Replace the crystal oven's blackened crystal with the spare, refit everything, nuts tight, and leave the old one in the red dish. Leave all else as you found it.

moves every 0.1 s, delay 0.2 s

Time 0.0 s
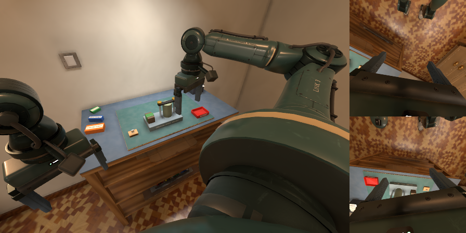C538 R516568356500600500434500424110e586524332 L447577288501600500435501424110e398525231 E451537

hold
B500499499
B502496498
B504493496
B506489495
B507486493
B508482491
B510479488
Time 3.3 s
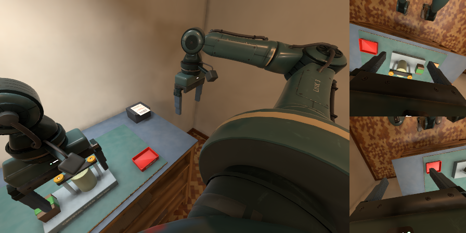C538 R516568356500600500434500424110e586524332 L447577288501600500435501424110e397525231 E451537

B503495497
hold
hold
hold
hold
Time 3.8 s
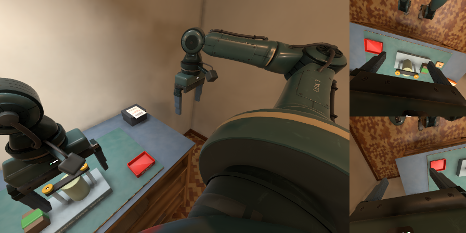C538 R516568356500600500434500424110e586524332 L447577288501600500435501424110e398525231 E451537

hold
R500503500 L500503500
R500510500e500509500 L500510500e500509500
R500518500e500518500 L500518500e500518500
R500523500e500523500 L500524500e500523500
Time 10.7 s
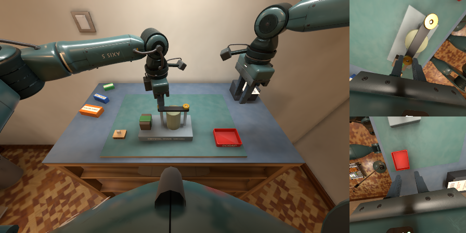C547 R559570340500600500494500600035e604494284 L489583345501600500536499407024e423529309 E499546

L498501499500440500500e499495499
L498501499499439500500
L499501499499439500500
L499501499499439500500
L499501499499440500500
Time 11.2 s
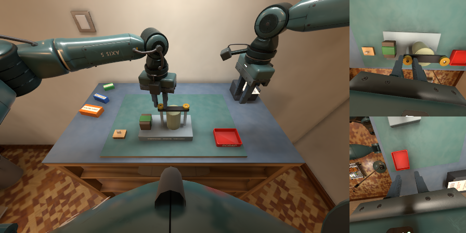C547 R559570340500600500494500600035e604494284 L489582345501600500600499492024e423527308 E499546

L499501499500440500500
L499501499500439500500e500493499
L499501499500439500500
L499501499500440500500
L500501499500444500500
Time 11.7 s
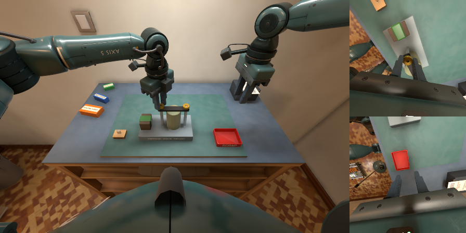C547 R559570340500600500494500600035e604494284 L489582345501600500550500587024e423525308 E499546

L500501499500464500500
hold
L499501500500498500500
hold
L500501500500501500510
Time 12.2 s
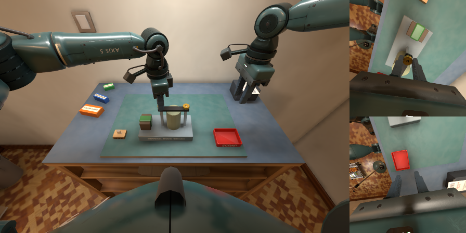C547 R559570340500600500494500600035e604494284 L489582344501600500476500597024e424523308 E499546

L500501500500504500509
L500501500500510500500
L500500500500529500500
L501500500500549500500
L500500500500559500500
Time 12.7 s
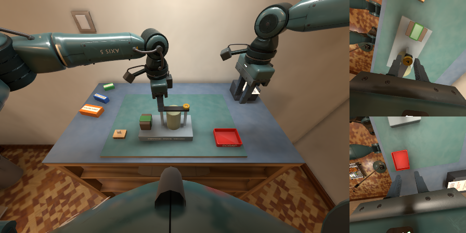C547 R559570340500600500494500600035e604494284 L489583344501600500487500599033e424524308 E499546

L500500500500560500500
L500500500500561500500
L500500500500561500500
L500500500500560500500
L500500500500560500500
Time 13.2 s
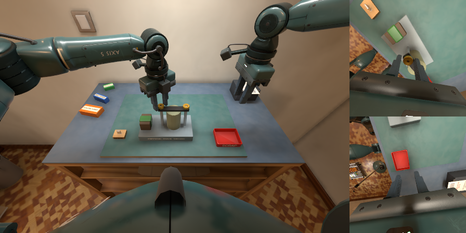C547 R559570340500600500494500600035e604494284 L489583344501600500582500558033e423526308 E499546

L500500500500560500500
L500500501500561500500
L501500501501561500500e500501500
L501500500500561500500
L500500499500560500500
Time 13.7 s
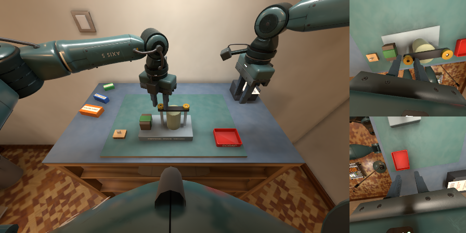C547 R559570340500600500494500600035e604494284 L489583345501600499587499451033e423529309 E499546

L500500500500560500500
L500500500500561500500
L500500500500561500500
L500500500500561500500
L500500500500560500500
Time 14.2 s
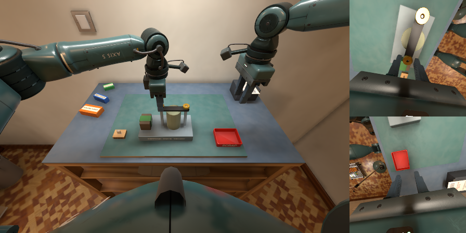C547 R559570340500600500494500600035e604494284 L489582344501600499494499400033e423530309 E499546

L500500500500560500500
L500500500500561500500
L500500500500561500500
L500500500500560500500e501497500
L500500500500560500500
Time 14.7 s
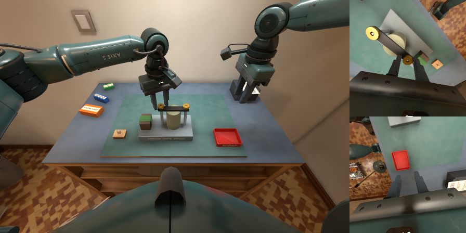C547 R559570340500600500494500600035e604494284 L489582344501600499407500462033e423531309 E499546

L500500500500561500500
L500500500500561500500
L500500500500556500466
L500500500501532500500
L500500500501504500500
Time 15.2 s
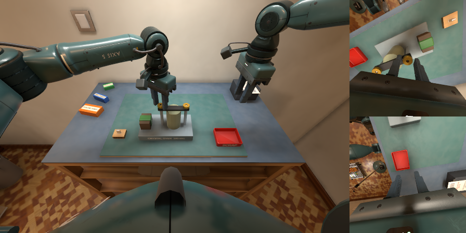C547 R559569340500600500494500600035e604494284 L489582344501600499425501566033e423531309 E499546

L500500500500473500500
L500500500500451500500
L500500500500441500500
L500500500499439500500
L500500500500439500500
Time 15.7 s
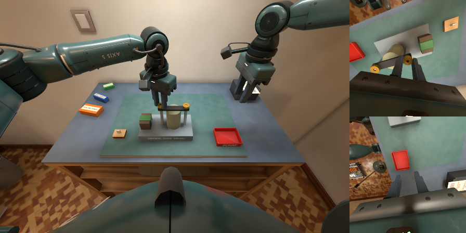C547 R559570340500600500494500600035e604494284 L489582344501600500409501541023e423531309 E499546

L500500500500440500500
L500500500500440499500
L500500500500439499500e500495500
L500500500500439500500
L500501500500439500500
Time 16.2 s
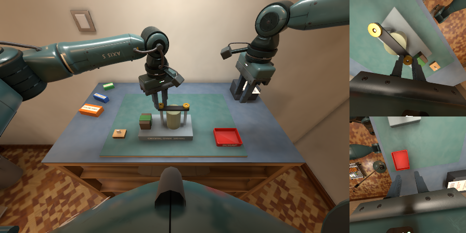C547 R559570340500600500494500600035e604494284 L489582344500600500424500435023e423531309 E499546

L499501500500440500500
L499501500500440500500
L499501500500439500500
L499501500500439500500
L499501500500439500500
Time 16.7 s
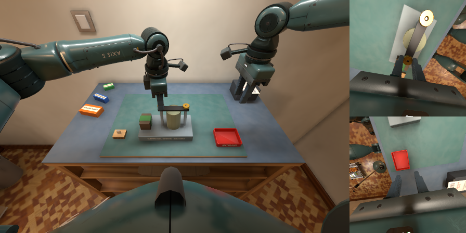C547 R559570340500600500494500600035e604494284 L489582345501600499525499403023e423529309 E499546

L499501500500439500500
L499501500500440500500e499494499
L499501500500440500500
L499501499500439500500
L499501499500439500500
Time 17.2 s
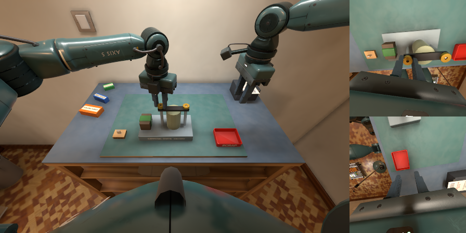C547 R559570340500600500494500600035e604494284 L489582345501600499598499481023e423528309 E499546

L500501499500439500500
L500501500500439500500
L500501500500440500500
L499501500500440500500
L499501500500439500500
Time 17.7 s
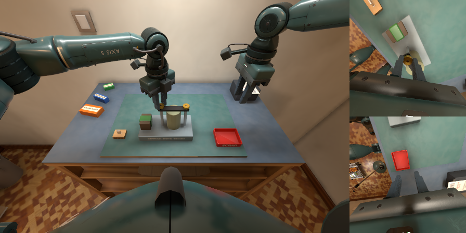C547 R559570340500600500494500600035e604494284 L489582345501600500559500580023e424526308 E499546

L499501500500443500500
L500501500500464500500e501494499
hold
hold
L499501500500500500500
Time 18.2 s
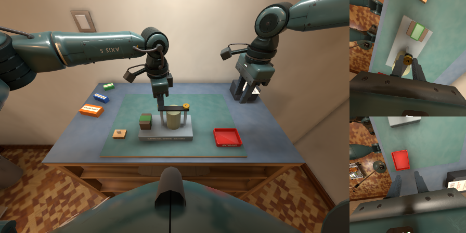C547 R559570340500600500494500600035e604494284 L489582345501600500476500597023e424523308 E499546

hold
L500501500500501500510
L500501500500504500500
L500501500500510500500
L500500500500529500500
L500500500500549500500
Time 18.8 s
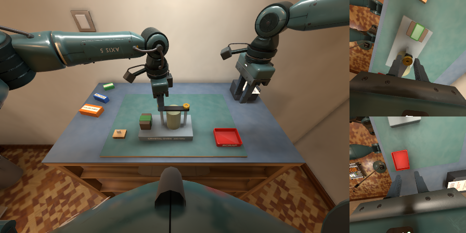C547 R559570340500600500494500600035e604494284 L489582344501600500480501598033e424523308 E499546

L500500500500559500500
L500500500500560500500
L501500500500560500500
L500500500500561500500
L500500500500561500500
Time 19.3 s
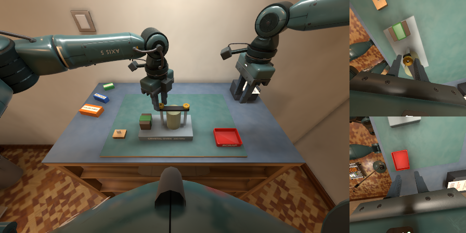C547 R559570340500600500494500600035e604494284 L489582344501600499567500575033e424525308 E499546

L500500500500560500500
L500500500500560500500
L500500500500561500500
L500500500500561500500
L500500500500561500500
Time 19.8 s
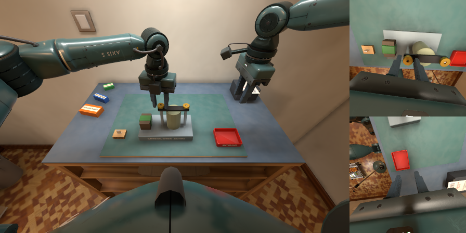C547 R559570340500600500494500600035e604494284 L489582344500600499596499473033e423528308 E499546

L500500500500560500500e500499500
L500500500500560500500
L500500500500561500500
L500500500500561500500
L500500500500560500500
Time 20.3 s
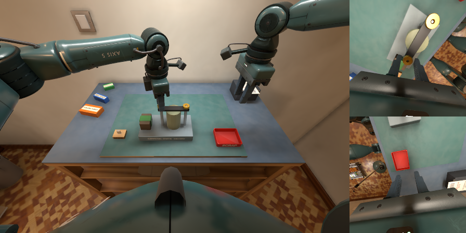C547 R559570340500600500494500600035e604494284 L489582344500600500517500401033e423529309 E499546

L500500500500560500500
L500500500500561500500
L500500500500561500500
L500500500500560500500
L500500500500560500500
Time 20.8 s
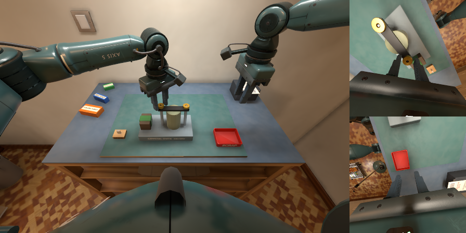C547 R559570340500600500494500600035e604494284 L489582344501600500418500443033e423531309 E499546

L500500500500561501500
L500500500500561501500
L501500500500560500500
L500500500500556500467
L500500500500533500500
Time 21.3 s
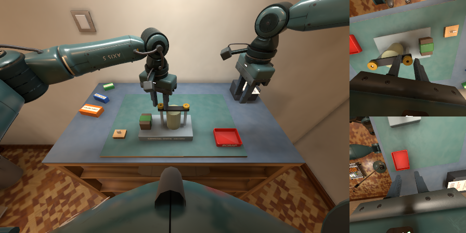C547 R559570340500600500494500600035e604494284 L489582344500600500413501549033e423532309 E499546

L500500500500504500500
L500500500500473500500e501494500
L500500500500450500500
L500500500500441500500
L500500500500439500500
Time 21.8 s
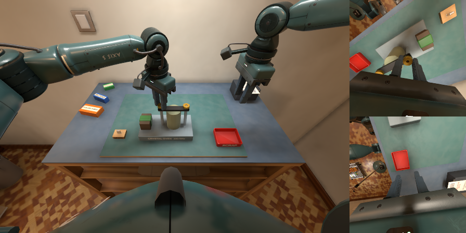C547 R559570340500600500494500600035e604494284 L489582344500600500420501560025e423531309 E499546

L500500500500439500500
L500500500500439500500
L500500500500440500500
L500500500500440500500
L500500500500439500500
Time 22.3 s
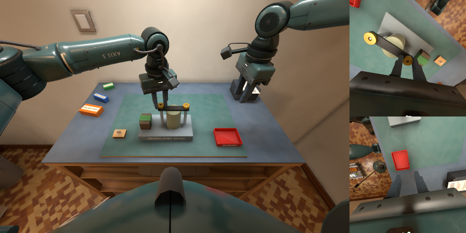C547 R559570340500600500494500600035e604494284 L489582344500600499412500453025e424530309 E499546

L499500500500439500500
L499500500501440500500
L499500500501439500500
L499500500500439500500
L499500500500440500500
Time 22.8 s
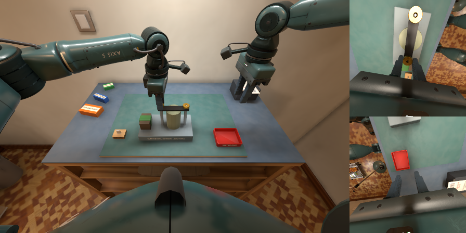C547 R559570340500600500494500600035e604494284 L489582344500600499503499400025e423529309 E499546

L499500500500439500500e499493499
L499500499500439500500
L499501499500439500500
L499501499500440500500
L499501499500440500500
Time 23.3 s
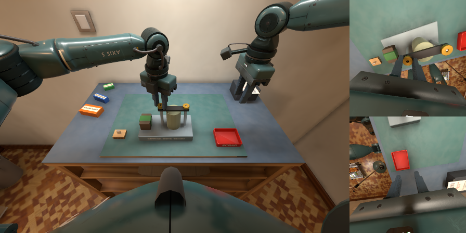C547 R559570340500600500494500600035e604494284 L489582345501600500592499460025e423528308 E499546

L499501499500439500500
L500501499500439500500
L500501499500439500500
L500501499500440500500
L500501499500440500500
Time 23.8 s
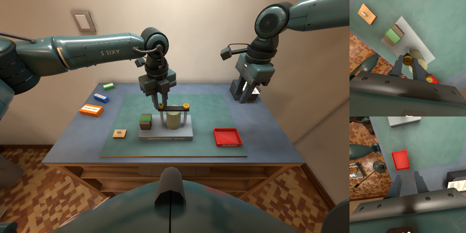C547 R559570340500600500494500600035e604494284 L489582345501600500576500565025e423526308 E499546

L500501500500440500500
L500501500500443500500
L500501500500464499500
L500501500500486500500
L500501500500498500500
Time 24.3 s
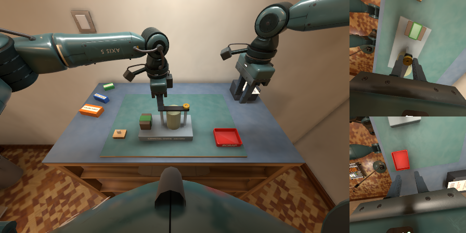C547 R559570340500600500494500600035e604494284 L489582345500600500480501598025e424524308 E499546

hold
L500501500500501500510
L500501500500504500508
L500501500500510500500
L500500500500530500500
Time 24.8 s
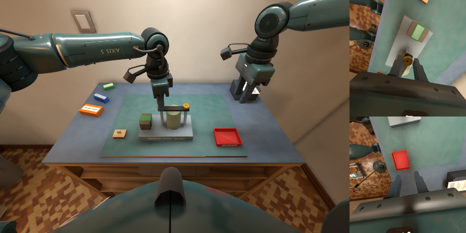C547 R559570340500600500494500600035e604494284 L489582344500600499476501597034e424524308 E499546

L500499500500549500500e500500500
L500499500500558500500
L500500500500560500500
L500501500500561500500
L500500500500561500500
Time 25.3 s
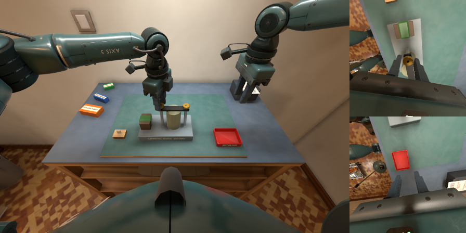C547 R559570340500600500494500600035e604494284 L489582344500600500548500588033e424525308 E499546

L500499500500561500500
L500500500500560500500
L500500500500560500500
L500500500500561500500
L500500501500561500500
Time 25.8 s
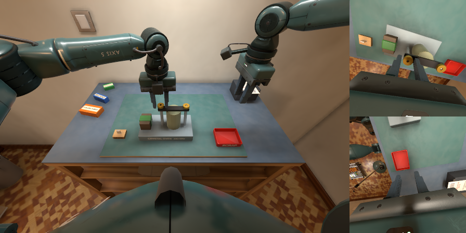C547 R559570340500600500494500600035e604494284 L489582344501600500600499495033e423527308 E499546

L500500500500560500500
L500500500500560500500
L500500500500561500500
L500500500500561500500e500499500
L500500500500560500500
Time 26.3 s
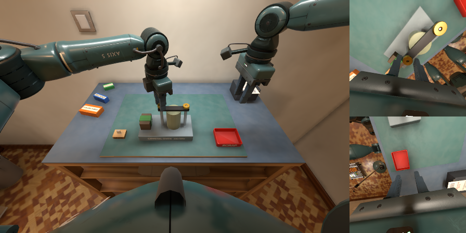C547 R559570340500600500494500600035e604494284 L489582344501600499538499408033e423530309 E499546

L500500500500560500500
L500500500500561500500
L500500500500561500500
L500500500500560500500
L500500500500560500500
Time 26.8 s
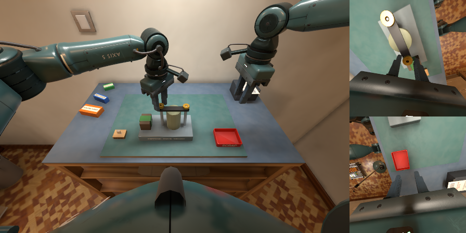C547 R559570340500600500494500600035e604494284 L489582344501600500433500426033e423531309 E499546

L500500500500561500500
L500500500500561500500
L500500500500560500500
L500500500500560500500
L500500500501556500467
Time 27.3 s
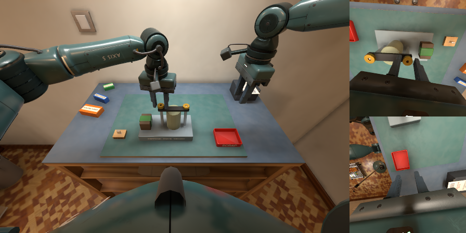C547 R559570340500600500494500600035e604494284 L489582344501600499404501528033e423532309 E499546

L501500500501533500500
L500500500500504501500
L500500500500473500500
L500500500500451500500e501494500
L500500500500441500500
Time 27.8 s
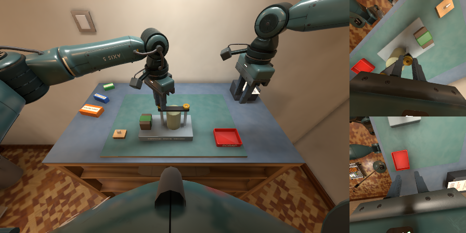C547 R559570340500600500494500600035e604494284 L489583344500600500432501574023e423533309 E499546

L500500500500439500500
L500500500500439500500
L500500500500440500500
L500500500500440499500
L500500500500439499500
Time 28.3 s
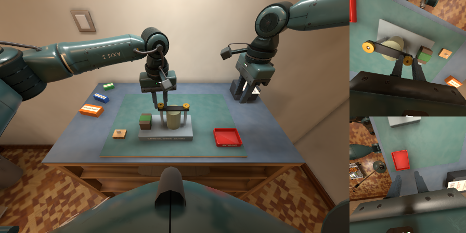C547 R559570340500600500494500600035e604494284 L489582344500600500403500475023e423531309 E499546

L500500500500439500500
L499500500500440500500
L499501500500439500500
L499501500500439500500
L499501500500440500500
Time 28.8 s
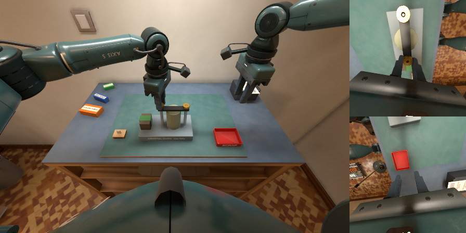C547 R559570340500600500494500600035e604494284 L489582344501600499481500402023e423530309 E499546

L499501500500440500500e499494499
L499501500500439500500
L499501500500439500500
L499501499500439500500
L499501499500439500500
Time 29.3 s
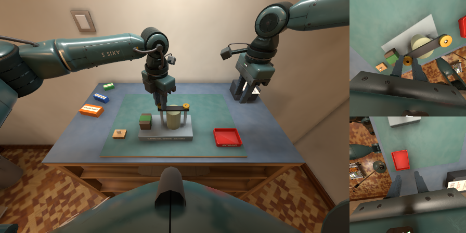C547 R559570340500600500494500600035e604494284 L489582345501600500580499440023e423528309 E499546

L499501499500440500500
L500501499500440500500
L500501499500440500500
L500501499500439500500
L500501499500439500500
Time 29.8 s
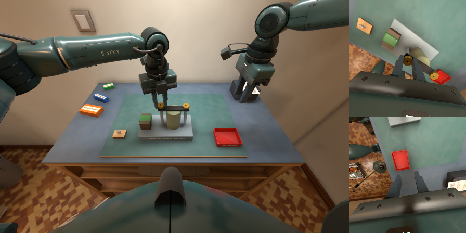C547 R559570340500600500494500600035e604494284 L489582345500600500589500546023e424527308 E499546

L500501499500439500500
L500501500500439500500e500494499
L500501500500444500500
L500501500500465500500
L500501500500487500500
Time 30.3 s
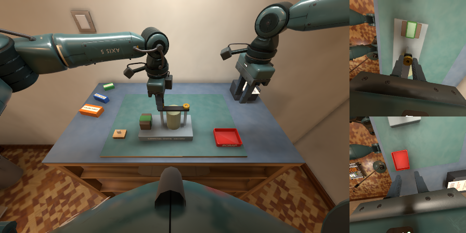C547 R559570340500600500494500600035e604494284 L489582345500600499497501600023e424525308 E499546

hold
hold
L500501500500503500510
L500501500500509500500
L500501500500528500500
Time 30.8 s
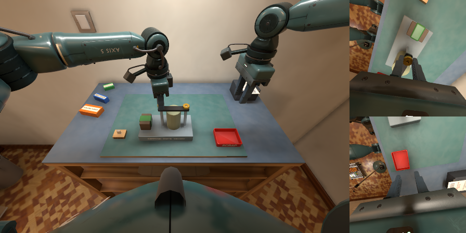C547 R559570340500600500494500600035e604494284 L489582345500600499476501597023e424524308 E499546

L500500500500547500500
L500500500500556500500
L500500500500557500500
L500500500500557500500
L500500500500557500500
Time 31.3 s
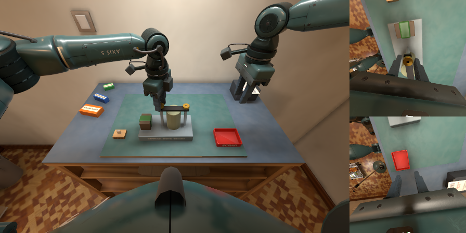C547 R559570340500600500494500600035e604494284 L489583344500600499545500589033e424526308 E499546

L500500500500557500500
L500500500500558500500
L500500500500558500500
L500500500500557500500
L500500500500557500500
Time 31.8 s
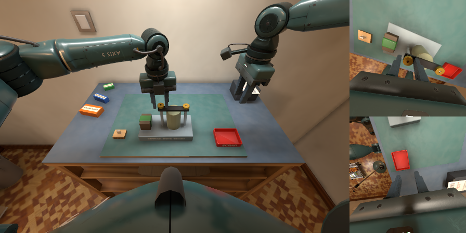C547 R559570340500600500494500600035e604494284 L489583344500600500600500504033e423528308 E499546

L500500500500553500467
L500500500500531500500
L500500500500504500500e501496500
L500500500500475500500
L500500500500453500500
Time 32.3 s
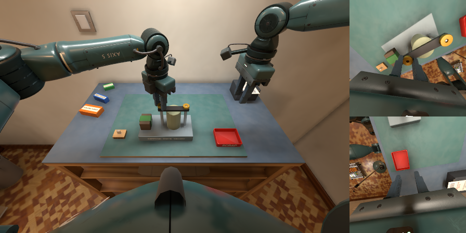C547 R559570340500600500494500600035e604494284 L489583344500600500572500431025e423529309 E499546

L500500501500444500500
L500500501500443500500
L500500501500442500500
L500500501500442500500
L499500501501442500500
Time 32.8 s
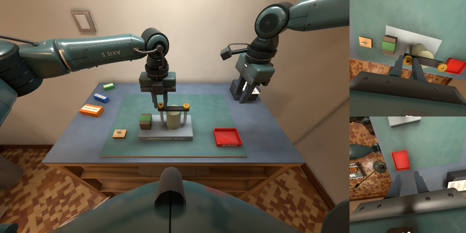C547 R559570340500600500494500600035e604494284 L489582344500600499599500512024e424528309 E499546

L499500501501443500500
L499500501500443500500
L499500500500442500500e500493499
L499500500500442500500
L499500500500447500500
